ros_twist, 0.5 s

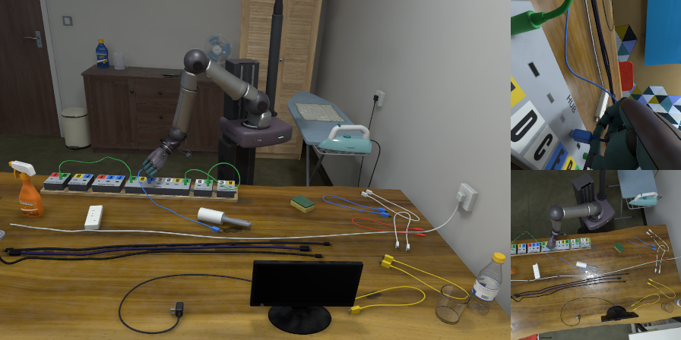R -9 -509 840, -32 -59 -74, 88 -48 0, 0, tips 17 36 106, 19 53 108, 6 43 71, -10 40 64, -21 40 57. Base. Camera 1530 -936 1647, -76 49 -43, 51 85 7

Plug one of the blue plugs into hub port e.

twist: {linear: {x: -0.001, y: 0.001, z: -0.016}, angular: {x: 0.00, y: 0.00, z: 0.00}}
gripper: {position: 0.000}
thumb: {thumb_x: 0.000, thumb_y: 0.000, thumb_z: 0.000}
index: {index_x: 0.000, index_y: 0.000, index_z: 0.000}
middle: {middle_x: 0.000, middle_y: 0.000, middle_z: -0.010}
ring: {ring_x: 0.000, ring_y: 0.000, ring_z: -0.008}
little: {little_x: 0.000, little_y: 0.002, little_z: -0.006}
cmd_vel: {linear: {x: 0.000, y: 0.000}, angular: {z: 0.000}}
